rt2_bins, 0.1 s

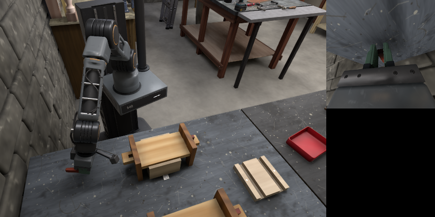R 445 -358 47, -3 -25 -97, 84 -53 11, 17. Base. Camera 909 -350 715, -59 42 -69, 56 83 3

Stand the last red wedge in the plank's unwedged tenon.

0 130 133 133 125 111 117 231 128 128 128
